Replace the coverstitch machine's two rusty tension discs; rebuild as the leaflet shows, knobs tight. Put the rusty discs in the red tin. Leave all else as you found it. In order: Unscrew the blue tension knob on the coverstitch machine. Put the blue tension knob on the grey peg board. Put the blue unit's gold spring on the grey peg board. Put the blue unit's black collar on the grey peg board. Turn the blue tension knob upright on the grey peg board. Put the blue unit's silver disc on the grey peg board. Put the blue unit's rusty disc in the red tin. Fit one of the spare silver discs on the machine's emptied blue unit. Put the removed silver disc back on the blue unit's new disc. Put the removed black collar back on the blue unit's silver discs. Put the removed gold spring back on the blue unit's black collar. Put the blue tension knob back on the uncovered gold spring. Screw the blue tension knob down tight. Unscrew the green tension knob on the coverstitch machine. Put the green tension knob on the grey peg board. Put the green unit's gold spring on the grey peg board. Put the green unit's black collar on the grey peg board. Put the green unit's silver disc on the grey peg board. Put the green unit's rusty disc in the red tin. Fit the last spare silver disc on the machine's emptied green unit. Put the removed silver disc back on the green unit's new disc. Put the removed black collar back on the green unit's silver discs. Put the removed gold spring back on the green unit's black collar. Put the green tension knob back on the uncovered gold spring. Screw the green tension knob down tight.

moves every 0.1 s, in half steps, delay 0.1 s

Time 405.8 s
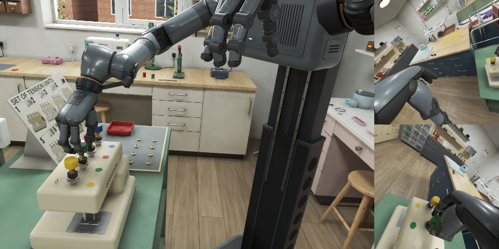C524 R442587405501600500445501416021t517526623i525561625m506565624r487541558e479538512 L523515347500600500577500563096t517513622i529394623m506393625r482393621e620513358

R491498499499612502500
R492500501500612503500 L499500502
R492500501502612501500
R492500504502612501500e534492395
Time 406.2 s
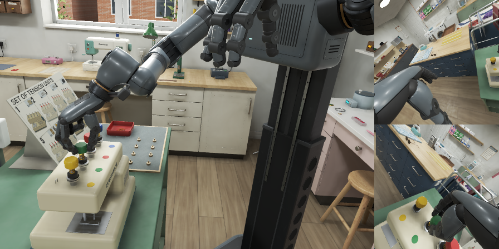C524 R441587404501600499401501484021t517525623i525560624m506565624r487542557e487545495 L523515347500600500577500563096t517513622i529394623m506393625r482393621e620513358

R494500505502610501500t501515497i500494498m500496499r500501499e530474394
R495500507502600501500t501507499i500497500m500498500e529462399
R498500506501586498500t501500500i500501500m500501500r500499500e529456410
R498500506501556498500t500499500i500501500m500501500r500499501
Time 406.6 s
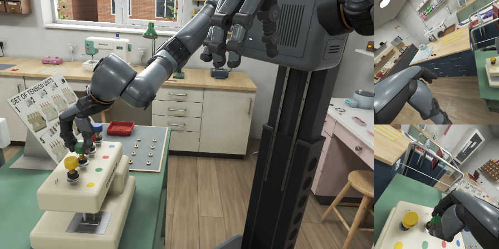C524 R440587405500600499423501563022t517524624i525560625m506565624r486543556e493538474 L523515347500600500577500563096t517513622i529394623m506393625r482393621e620513358

R500500503t500499500i500502500m500502500
R504500501500480500500t500498500i500503500m500502500 L502498501
R507498500499442502500t500497500i500504500m500504500
R506498502499414502500t500496500i501511500m500505500r500499504
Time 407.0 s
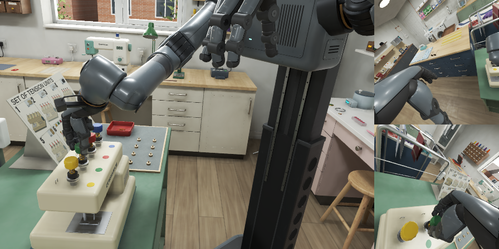C524 R440587405501600500421501562027t517522624i525563625m506567624r487542557e493540477 L523515347500600500578500563096t517513622i529394623m506393625r482393621e620513358

R504500501499398502500t500499500r500498506
R503500502500390500500t500501500r500498506e457514611
R502500501500388500500i500502500m500502500r500500505
R502500501500388500500r500500504
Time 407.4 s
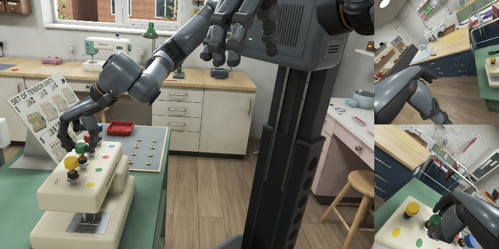C524 R441587406500600501402500481035t517520624i526573625m506572624r487540564e484543499 L523515347500600500578500563096t517513622i529394623m506393625r482393621e620513358

R503498500498388499500e462472586
R502498501498390499500
R499498502498388499500
R497496500498396499500
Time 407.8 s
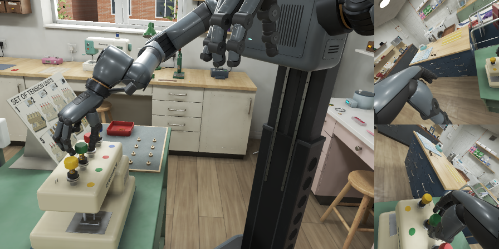C524 R442588406500600502439501421035t517521624i526573625m506573624r487540566e477536514 L523515347500600500578500563096t517513622i529394623m506393625r482393621e620514358

R497496500498406499500
R498498499498410499500
R497496498498412499500
R498496499498412499500t500501500i500499500
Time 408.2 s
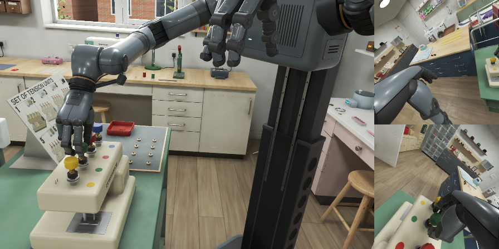C524 R442588406499600501505501400035t517521624i526573625m506573624r487540567e472527510 L523515347500600500577500563096t517513622i529394623m506393625r482393621e620514358

R501496498500414497500t500505500i499495500m500496500
R501496498500420497500
R502496497500444497500t500505500i499495500m500496501
R502498497500474497500t500504500i500499500m500496501
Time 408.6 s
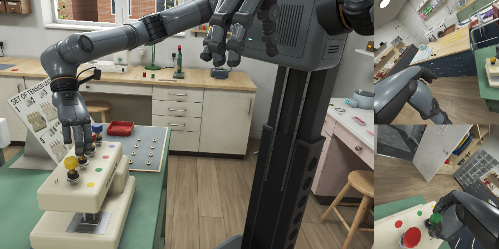C524 R441587406500600500560500420028t517525624i526569625m506569624r487540567e473523494 L523515347500600500577500563096t517513622i529394623m506393625r482393621e620514358

Rt500504500m500495500
R500496503t500499500m500494500 L499498504
Rt500502499i500498499m500498499
R500500500t501508498i500495499m500495498r500500499 L500500500
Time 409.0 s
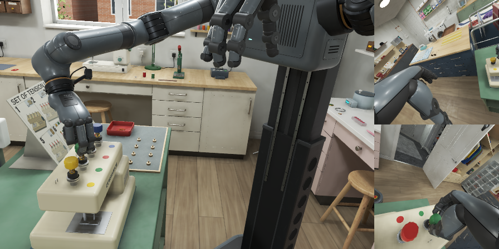C524 R441587406501600500565499424026t517526624i525569625m506567626r487540567e473523493 L523515347500600500577500563096t517513622i529394623m506393625r482393621e620513358

Rt501514496i499492498m500493496r500500497
R500498503500502500500t501512497i500494499m500493497 L500500503
R498498503500526500500t501511498m500494498r500500497
R497498500500558500500r500500497 L502500501
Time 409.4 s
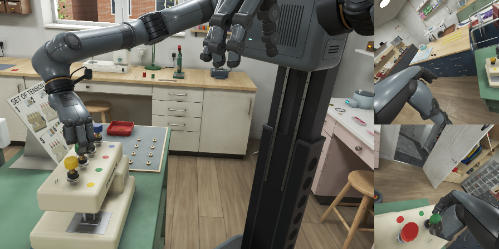C524 R441587406501600500563500422022t517527623i525566624m506566625r487540564e473523496 L523515347500600500577500563096t517513622i529394623m506393625r482393621e620514358

R499498502499580502500r500500497
R500498500499586502500t500512497i500494499m500493498r500500497
R500498500500588500500t500513496i499493498m500492497r500500497
R501500498498588499500t501514496i499492498m500491497 L498500499
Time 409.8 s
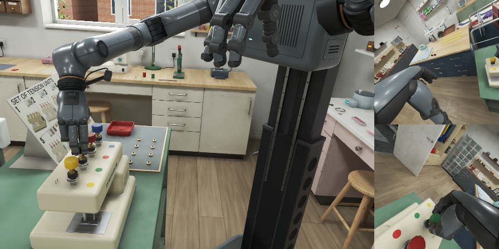C524 R442587406500600501510501401022t517528623i525567625m506567625r487540560e472527512 L523515347500600500578500563096t517513622i529394623m506393625r482393621e620514358

R500498497497590500500r500501498e521540527
R501498498497596500500
R500498497498604499500r500501499
R500498497500608500500
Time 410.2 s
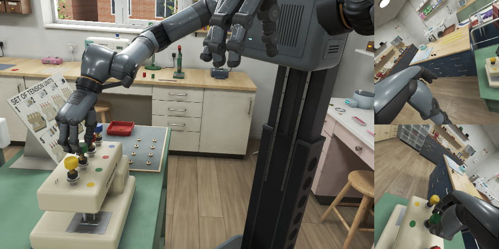C524 R442587406501600500445501417022t517528623i525566625m506566625r487541558e477537513 L523515347500600500577500563096t517513622i529394623m506393625r482393621e620513358

R500500497502612501500r500501499
R498500496502614501500e535526415
R498500496500612500500
R500500497502612501500
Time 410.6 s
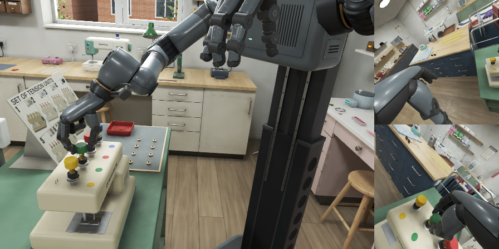C524 R442587405501600499401501484022t516527623i525566624m506566625r487542557e485543497 L523515347500600500577500563096t517513622i529394623m506393625r482393621e620513358

R498500499503612500500t502514496i500495498m500494497r500501499
R498500499503602500500t501506499i500498500m500497499r500501500
R501500498503586500500t501500500i500501500m500501500r500499500
R503500500501556498500t501499500i500502500m500501500r500499501
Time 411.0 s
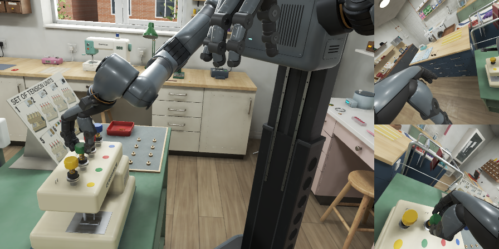C524 R441587405500600499418500557023t515526623i525566624m506566625r486543556e494539474 L523515347500600500577500563096t517513622i529394623m506393625r482393621e620513358

R503500500501524498500t501498500i500502500m500501500
R500500500501482498500t500498500i500502500m500501500e486504520
R499500502500442500500t500496500i500504500m500503500
R500500503500414500500t500496500i500504500m500505499r500499504
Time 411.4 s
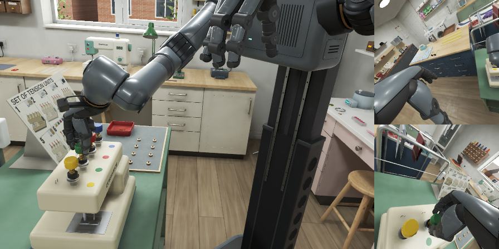C524 R441587405500600499417500555029t516524624i526569624m506569625r487542557e492539477 L523515347500600500577500563096t517513622i529394623m506393625r482393621e620513358

R502500504500398500500t501497500r500499505
R500500503500390500500r500499505e455512613
R502500501500390500500i500501500m500501500r500499505
R502500501500388500500m500499500r500500504
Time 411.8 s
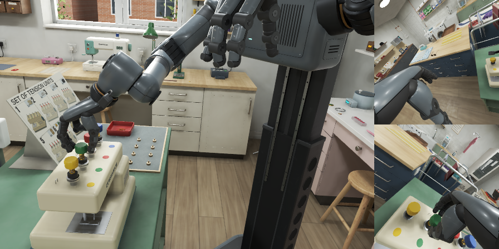C524 R441587405500600500400500491035t517521624i526572624m506574624r487541562e484543499 L523515347500600500577500563096t517513622i529394623m506393625r482393621e620513358

R502498501500390500500r500500503e463472584
R499498502498390499500r500500502
R499498502498390499500
R496498502498396499500
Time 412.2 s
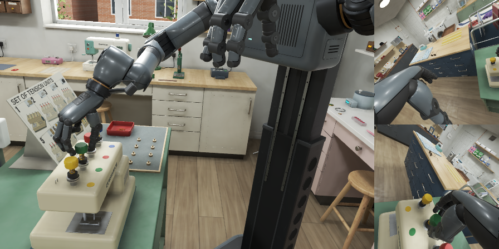C524 R442588406500600501439501421035t517521624i526573625m506573624r487540566e476535514 L523515347500600500578500563096t517513622i529394623m506393625r482393621e620514358

R494496501498404499500
R494496501498410499500
R496498499498414499500
R497496498498412499500t500501500i500499500m500499500
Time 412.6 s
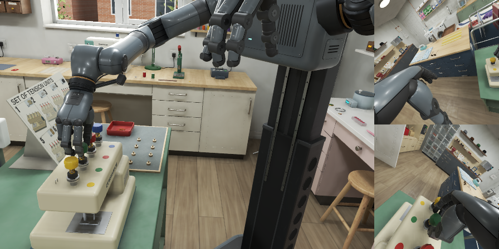C524 R442588406499600501505501400035t517521624i526573625m506572624r487540567e471526510 L523515347500600500577500563096t517513622i529394623m506393625r482393621e620514358

R501496498500414497500t500505500i500496500m500495500
R501496498500418497500
R502496497500444497500t500505500i500496500m500495500
R504496498501476498500t500504500i500495500m500495500
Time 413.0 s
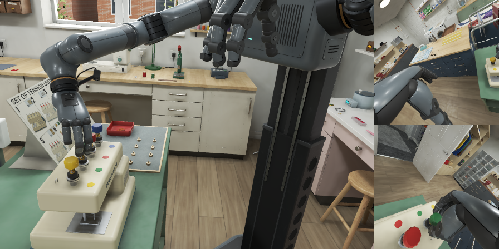C524 R441587406500600499561499421027t517525624i526569625m506568624r487540567e473523494 L523515347500600500577500563096t517513622i529394623m506393625r482393621e620513358

Rt500499500m500495500
R502498501500500500500i500495500m500500501
R500498500500502500500t500505499i500499499m500499499
R496500502500526500500t501512497i500497499m500496498r500500497
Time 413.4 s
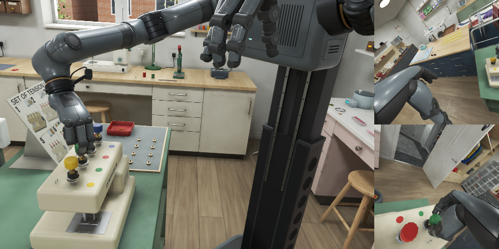C524 R442587406500600500565500424025t517524624i525566625m506566625r487540567e473522493 L523515347500600500577500563096t517513622i529394623m506393625r482393621e620513358

R494500505500558500500t501515496i500496498m500494497 L499500502
R495498507500580500500t501511497m500495498r500500497
R499498504500586500500t501511498i499493499m500494498r500500497
R500498503498588499500t501511497i499491498m500492497r500500497
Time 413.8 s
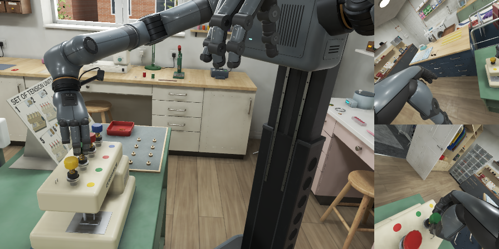C524 R441588406500600501526501403022t517528623i525568624m506566625r487540564e471525509 L523515347500600500577500563096t517513622i529394623m506393625r482393621e620514358

R500498503497586500500t501512497i499490498r500500497
R502496501497586500500t501513497m500491497r500500497e518536530
R502498501499592502500
R502498501500602500500r500501497
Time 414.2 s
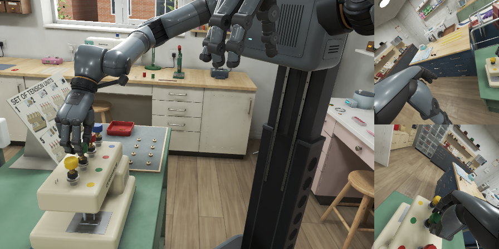C524 R442588406501600500463501407021t517528623i525567625m506566625r487540560e475532515 L523515347500600500577500563096t517513622i529394623m506393625r482393621e620513358

R503498500500610500500
R501498498500612500500
R501498498500612503500r500501499e534532416
R502498497502612501500 L503500500
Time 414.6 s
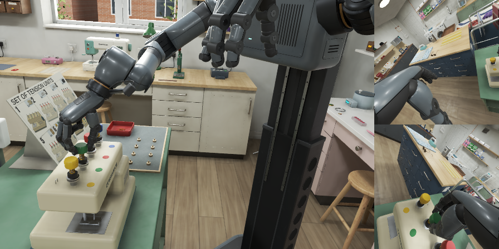C524 R442588406502600499408501461021t516528623i525567625m506565625r487541557e482542503 L523515347500600500578500563096t517513622i529394623m506393625r482393621e620513358

R501498496502612501500
R501500496503614500500i499492498m500493497r500501500
R502500497503604500500t501507499i500497499m500497499e541472385
R502500497503590500500t501500500i500501500m500501500r500499500
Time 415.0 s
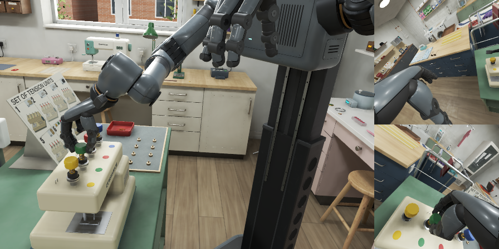C524 R441587405501600499409501542021t516528623i525566625m506565624r486542557e491541480 L523515348500600500578500563096t517513622i529394623m506393625r482393621e620514358

R503500500503560500500t501499500i500501500m500501500r500499500
R504500501503526500500t501498500i500502500m500501500
R502500501502486501500t501498500i500502500m500501500
R499500502502446501500t500497500i500503500m500502500
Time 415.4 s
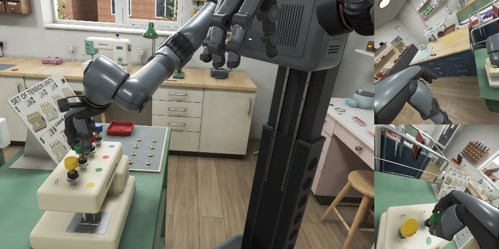C524 R441587405501600499428501570026t516526624i526569625m506568625r487542557e494537473 L523515347500600500578500563096t517513622i529394623m506393625r482393621e620514358

R496498502500416500500t500495500i500505500m500505500r500499504
R498498503500400500500i500503500m500505499r500499505e454524607
R500500503499392502500r500498506
R499500504500390500500m500501500r500500506
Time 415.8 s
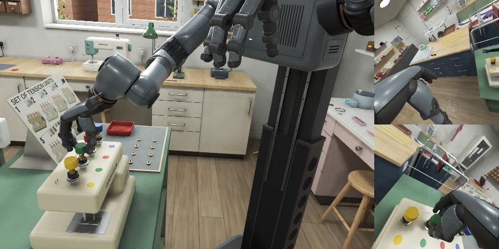C524 R441587405500600500401500514035t516521624i526573625m506573625r487541561e486543493 L523515347500600500577500563096t517513622i529394623m506393625r482393621e620514358

R498500503500388500500m500499500e461482602 L499500502
R499498502500388500500
R500498503498388499500r500500502
R499498502498388499500
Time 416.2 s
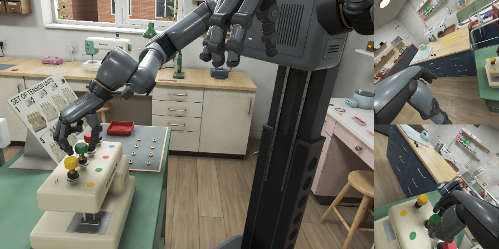C524 R442588406500600501423501436035t516521624i526573625m506573624r487541566e478537512 L523515348500600500578500563096t517513622i529394623m506393625r482393621e620513358

R498496499498396499500 L501500498
R497498498498406499500
R496498499498410499500
R496498499498414499500
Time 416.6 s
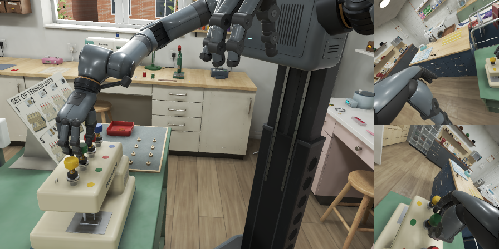C524 R442588406500600501487501401035t516521624i526573625m506573624r487540567e472527513 L523515348500600500578500563096t517513622i529394623m506393625r482393621e620513358

R496496499500412500500t501501500i500499500
R500496497500414497500t501505500i499494500m500495500
R502496497500418497500
R504496498500440497500t500505500i499494500 L501500498
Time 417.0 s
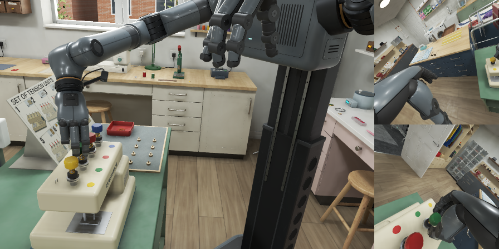C524 R441588406500600500549500413030t517523624i526570625m506570624r487540567e472523497 L523515348500600500577500563096t517513622i529394623m506393625r482393621e620513358

Rt500504500i499494500m500495500
R502498501501494498500t500499500i499494500
R502498501i500498499m500495500
Rt500503499i500497499m500499500
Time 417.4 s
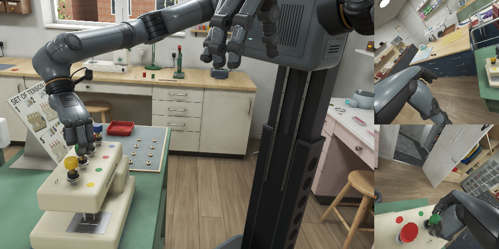C524 R442587406500600499565499424024t517524624i525565626m506565625r487540567e473522493 L523515347500600500577500563096t517513622i529394623m506393625r482393621e620513358

R497500500502522501500t500510498i500495498m500498499r500500498
R496498502502556501500t501516497i499492498m500496498r500500497
R497496505500578500500t501513497 L499498504
R497498505497586500500t501513497m500495498r500500497
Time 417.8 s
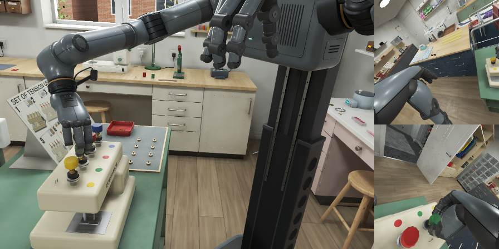C524 R442588406500600501542501409022t517526624i525565625m506565625r487540565e471524504 L523515347500600500577500563096t517513622i529394623m506393625r482393621e620513358

R499498502497588500500t501513497i499490498m500494498r500500497e506528568
R500498503498592499500t501514496i499489497m500492497r500500497e524554549
R499498502498596499500t502515496r500500497
R500498500500602500500r500500497
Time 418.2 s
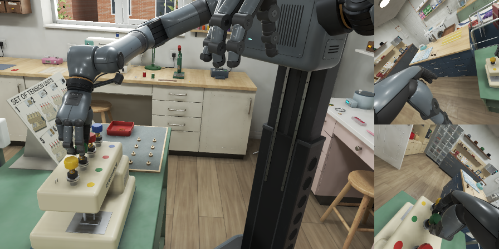C524 R442588406501600500469501405021t516527623i525565625m506565625r487540561e475533514 L523515347500600500577500563096t517513622i529394623m506393625r482393621e620513358

R500498500499608502500
R500498500499610502500r500501498
R500498500502612501500
R500498500503612500500
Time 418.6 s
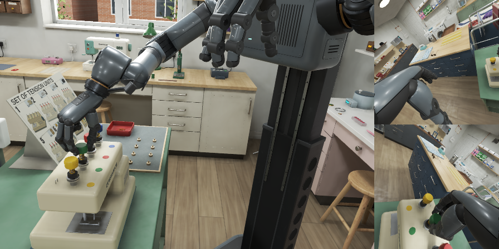C524 R442588406501600499415500447021t517527624i525565625m506565624r487541558e483544506 L523515348501600500577500563096t517513622i529394623m506393625r482393621e620513358

R501498498502612501500r500501498 L502500497
R501498498502612501500
R503500500503610500500t502513497i499491498m500494498r500501499e534474385 L502500501
R503500500503600500500t501506499i500497499m500498499r500500501
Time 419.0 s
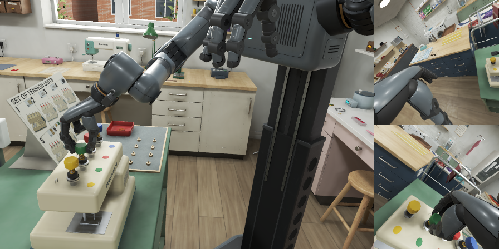C524 R441588405500600498404501526021t517527624i525564625m506565624r487542556e491544484 L523515347500600500578500563096t517513622i529394623m506393625r482393621e620513358

R503500500503586500500t501500500i500501500m500501500r500499501
R506500499503554500500t500499500i500502500r500499501
Rt500498500i500502500m500502500
R502500501501478498500i500502500m500501500
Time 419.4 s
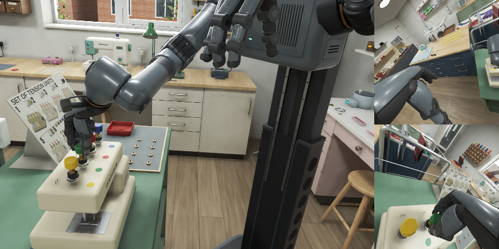C524 R441587405499600499429500570025t517525624i525567625m506567625r487541558e496537471 L523515347500600500578500563096t517513622i529394623m506393625r482393621e620514358

R499498502501440498500t500495500i500504500m500503500r500500501e470530567
R498500503500412500500i501507499m500505500r500499504
R500500503500396500500t500497500i500505500r500499505
R500500503500390500500i500502500r500499506e458512612
